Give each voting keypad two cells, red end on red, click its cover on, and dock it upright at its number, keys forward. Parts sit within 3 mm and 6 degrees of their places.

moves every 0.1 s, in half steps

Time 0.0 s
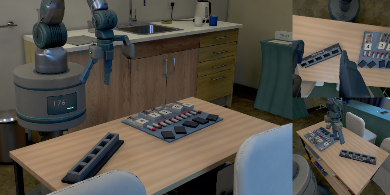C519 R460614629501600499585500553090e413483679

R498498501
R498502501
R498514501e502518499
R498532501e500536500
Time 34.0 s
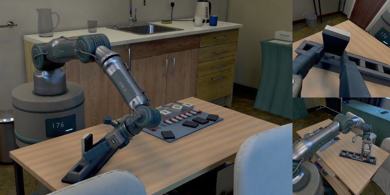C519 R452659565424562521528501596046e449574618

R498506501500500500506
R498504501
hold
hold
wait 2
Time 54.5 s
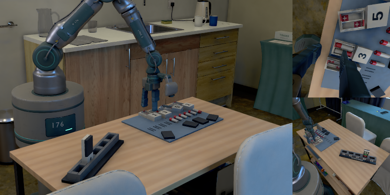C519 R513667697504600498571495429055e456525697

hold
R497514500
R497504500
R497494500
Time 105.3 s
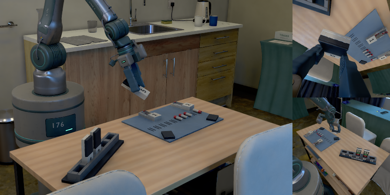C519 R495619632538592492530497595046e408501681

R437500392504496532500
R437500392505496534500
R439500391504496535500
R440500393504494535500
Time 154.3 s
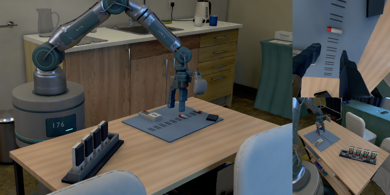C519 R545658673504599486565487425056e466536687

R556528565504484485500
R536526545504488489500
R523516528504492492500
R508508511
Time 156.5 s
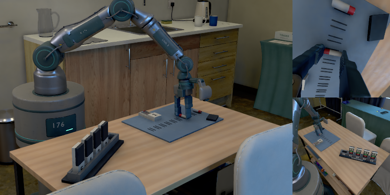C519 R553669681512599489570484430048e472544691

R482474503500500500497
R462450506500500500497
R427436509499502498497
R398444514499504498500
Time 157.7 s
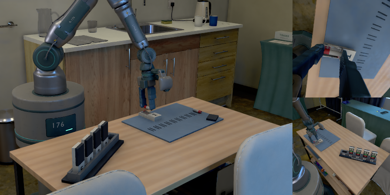C519 R510661687513598487566482428048e448519695

hold
hold
R497498500
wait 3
R498502501
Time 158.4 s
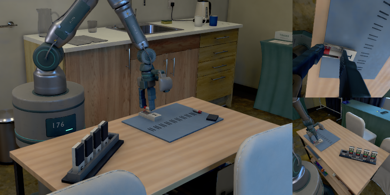C519 R510662687513598487567482428048e449519695

R498508501
R498512501
R498512501
R497508500
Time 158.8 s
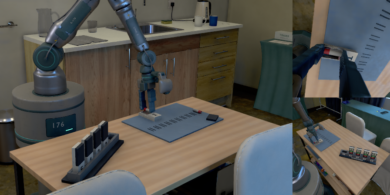C519 R510665687513598487567482428048e451521695

R497504500500500500510
R496502501500500500504
hold
R498498501
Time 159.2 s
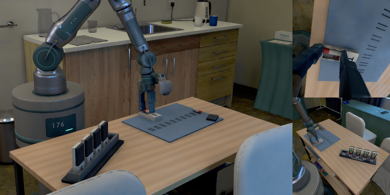C519 R510666687513598487567482428052e451521695

hold
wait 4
R497484500500500500504
R500470500
R514464502
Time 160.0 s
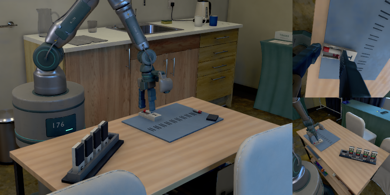C519 R510663687512598487567482428056e450520695

R533468508
R566480515
R592490523501498502500
R608496527
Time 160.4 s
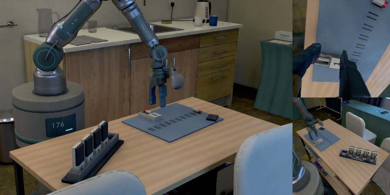C519 R526659690511599488567483428056e453523696

R608498527500498500500
R608498527
R608498527502498499500
R609500526502498499500
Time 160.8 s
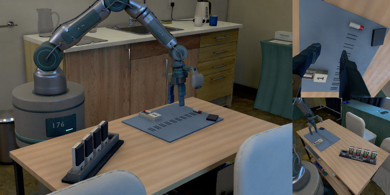C519 R546659695511599488568484428056e465535699

R609504526
R602510526500498497500
R591514522
R566512515500498497500
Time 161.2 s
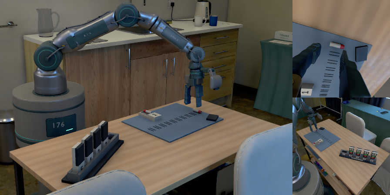C519 R569662701511599489569485429056e476552701

R541508512
R518502507
R504502502
hold
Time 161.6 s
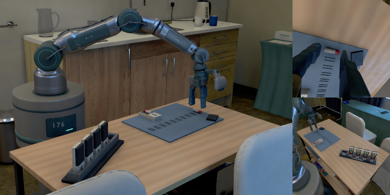C519 R573663702511599489569484430056e480558702

R497500500
hold
hold
R497506500
R497516500
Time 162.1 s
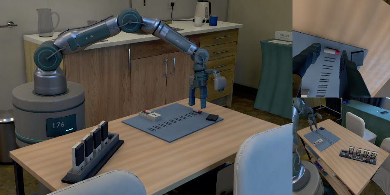C519 R573664702512599489569484430056e480558702

R497524500
R497522500
R497512500
hold
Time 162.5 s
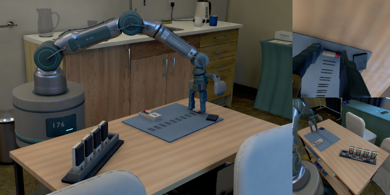C519 R573669701512599489569484430056e481561702

R498498501
R497498502500500500489
hold
hold
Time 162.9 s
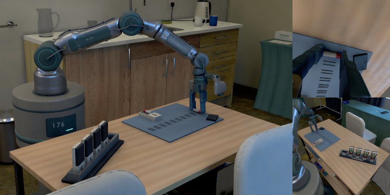C519 R573669702511599489569484430048e481561702

R497496500
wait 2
R482474496
R461450492
R427436482
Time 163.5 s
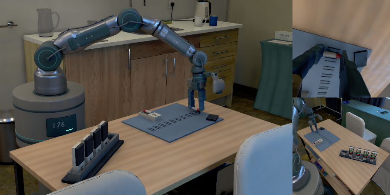C519 R570665701512599489569484430048e478555702

R399444475500502500500
R384464472
R381484471498502501500
R380498470498502501500
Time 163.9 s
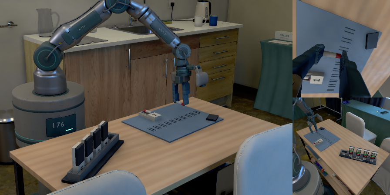C519 R551657696512599489568483429048e465534699

R383498470
R383500470498502501500
R383504470
R388512474498502501500
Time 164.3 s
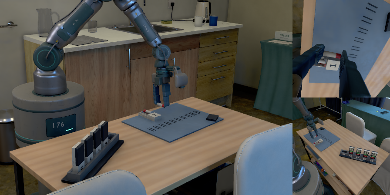C519 R524658689513598488567482428048e453522696

R399516475
R425514483
R453508488
R476504495
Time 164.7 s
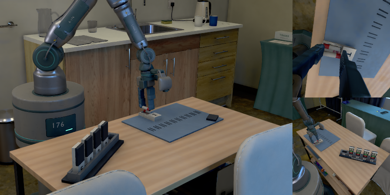C519 R509661685513598488567482428048e447518694

R492502499
hold
R498498501500502500500
hold
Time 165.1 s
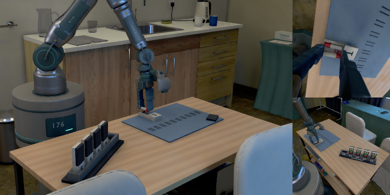C519 R508662685512598487567482427048e448518694

hold
R498504501
R498510501
R498512501
